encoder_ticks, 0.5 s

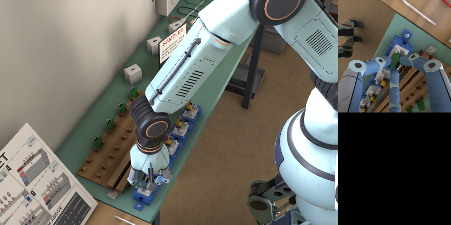R joints -31 28 109 -8 35 50, 401 245 75, 4 1 -100, 98 -21 4, 21, tips 0 -16 146, 17 10 146, -17 10 146. Torso joints 292. Base. Camera 215 805 1031, 15 -63 -76, -97 -23 0
1694,2365,3293,1959,2444,2612,21,0,-16,146,17,10,146,-17,10,146,292,0,0,2048

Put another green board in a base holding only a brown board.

1694,2356,3292,1961,2454,2610,21,0,-18,146,16,10,147,-16,9,147,292,0,0,2048
